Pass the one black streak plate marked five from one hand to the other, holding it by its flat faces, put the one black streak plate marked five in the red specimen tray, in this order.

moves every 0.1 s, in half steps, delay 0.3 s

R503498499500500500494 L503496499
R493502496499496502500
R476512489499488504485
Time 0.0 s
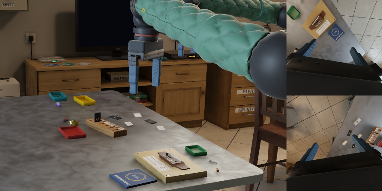C513 R542567718500600500453500412110e654528776 L503570561500600500453500412110e565534452

R453524480500480507500
R431534470500472507487
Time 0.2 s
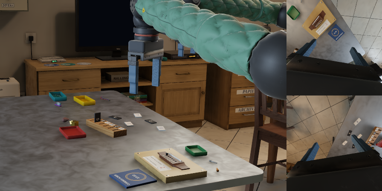C513 R541568718500600500454500411104e653529775 L503570561500600500453500412110e565534452

R418540464499468509500
R412542459499466512486e427526455
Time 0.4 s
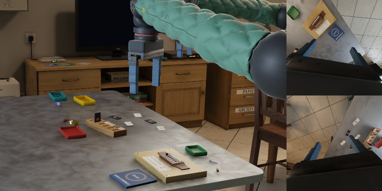C513 R536570716498600500460499408091e649530774 L503570561500600500453500412110e565534452

R412542459499466512500
R410538458499468512486
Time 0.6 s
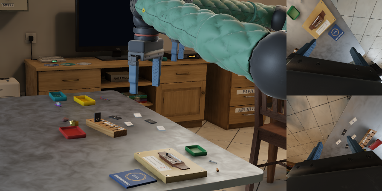C513 R530573713496600499468498405078e646532772 L503570561500600500453500412110e565534452

R408540457499466512500
R407542459499466512487 L503496502
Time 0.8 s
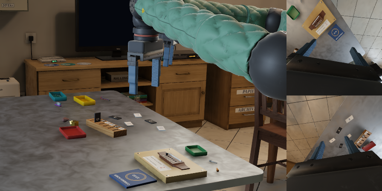C513 R518579708492600498483497402064e636535766 L503570561500600500453500412110e565534452

R406542458499466512500e422536433
R408542457499466512489e426534431
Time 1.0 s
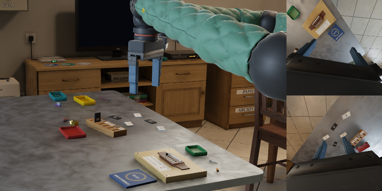C513 R508584703489599496495496400050e629538761 L503570561500600500453500412110e565534452

R410540458499466512500e430532426
R412544459499468512500e430540421 Le492504509
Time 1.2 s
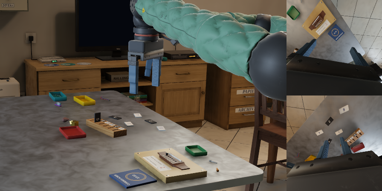C513 R501587700487599495504495400037e625540758 L503570561500600500453500412110e565534452

R410542458499468512500e430544414
R410542458499466512500e432538408
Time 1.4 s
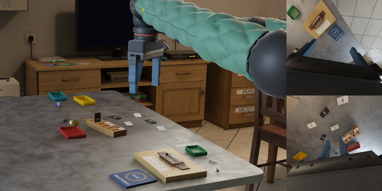C513 R491592695484598493517495402026e618543751 L503570561500600500453500412110e565533452

R419548462499466512500e439542408 L504500501e493500507
R425544464498466513500e441540409 Le492504509
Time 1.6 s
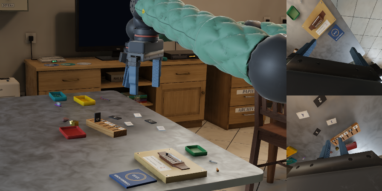C513 R481597691482598490528496404026e612546744 L503570561500600500453500412110e565535452

R440544471499470512500
R454534479500474510500
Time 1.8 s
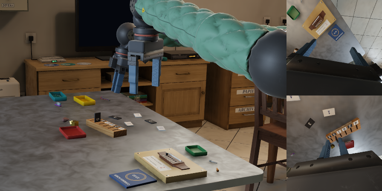C513 R470603686479597487543497410026e603551732 L503570561500600500453500412110e565532452

R472530488500480507500
R487522494498486506500
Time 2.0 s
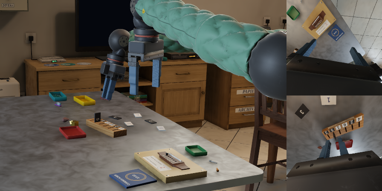C513 R464607683478596484551497414026e600553728 L503570561500600500453500412110e565533452

R497510498499492504500
hold
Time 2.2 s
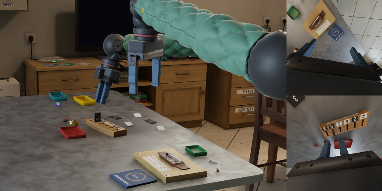C513 R460611681477596482559499419026e597556723 L503570561500600500453500412110e565533452

hold
hold
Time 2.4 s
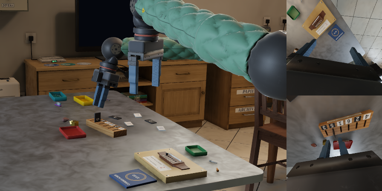C513 R459613680476595481562499422026e596558721 L503570561500600500453500412110e565533452

hold
hold
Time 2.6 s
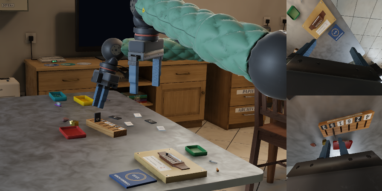C513 R458614680476595481563500422026e596558720 L503570561500600500453500412110e565533452

R505494503
R507492504
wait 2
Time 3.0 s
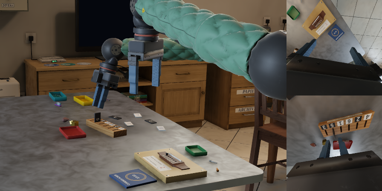C513 R458614680476595481563500422026e596558720 L503570561500600500453500412110e565533452

hold
R504506498500500500497
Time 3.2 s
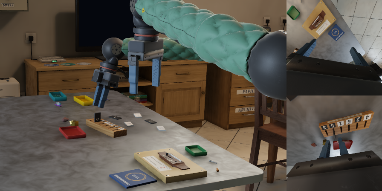C513 R459613681476595481563500422026e596558721 L503570561500600500453500412110e565533452

R502516497
R502526497
R502530497500500500497
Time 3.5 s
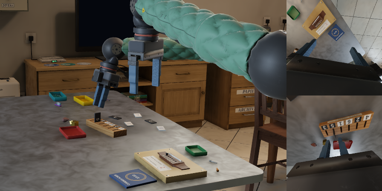C513 R459613681476595481563500422026e596558721 L503570561500600500453500412110e565533452

R502528497
R503522499
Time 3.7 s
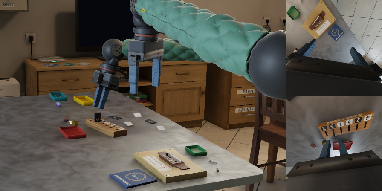C513 R459615680476595481563500422023e596559721 L503570561500600500453500412110e565533452

R502512501
R503504502
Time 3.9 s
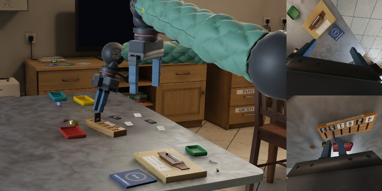C513 R459618680476595481563500422020e596561720 L503570561500600500453500412110e565533452

R503500499
R503498499500502500480
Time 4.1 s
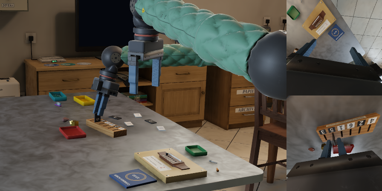C513 R459622680476595481563500422020e596563720 L503570561500600500453500412110e565533452

hold
hold
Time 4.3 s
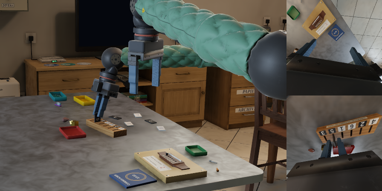C513 R459622680476595481563500422020e596564720 L503570561500600500453500412110e565533452

hold
hold
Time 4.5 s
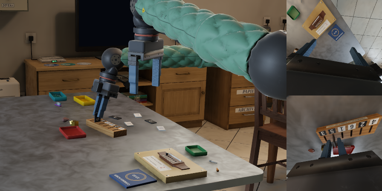C513 R458622680476595481562500422020e596564719 L503570561500600500453500412110e565533452

hold
R504488501 L497502519501496496494
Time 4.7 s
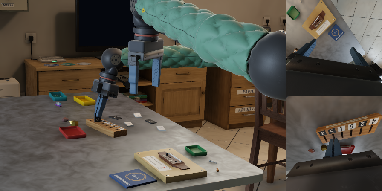C513 R458622680476595481562500421003e596564719 L503570561500600500453500412110e565533452

R504478501e489490480 L489508541500490490481
R503466502498500503500 L479514566497484483500
R503456499497502505500 L474516581497480479471
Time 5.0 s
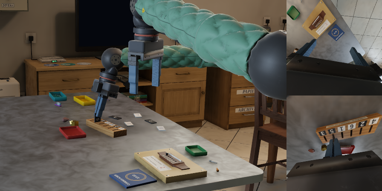C513 R458622680476595481562500421003e596564719 L503570561500600500453500412110e565533452

R513448487493508514500 L468518597497478476500
R524444472488512525500 L464518599498476474486
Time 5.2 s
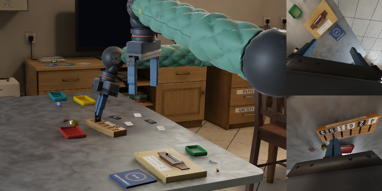C513 R459621680476595481562500421003e596562720 L502571565504600500456502410106e561532456

R537450463483514532500 L464516599498476474500
R546458454483516532500 L461516600498476474486e432490618
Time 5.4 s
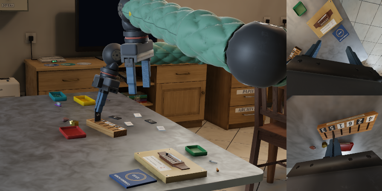C513 R459617680474595480562500421003e597560722 L499573573511599499463504407077e555529464

R548466450481516531500e544520556 L461518600498476474500
R548470448480516533500 L460516601498474474486
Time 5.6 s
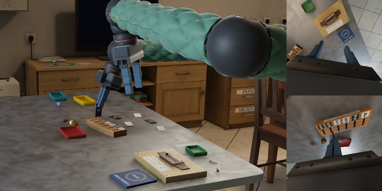C513 R460612677466591478558502418003e601560729 L495576583521598500471506404063e547528474

R549474449482514534500 L461518600498474474500
R552478448483514532500 L462518602497476476493
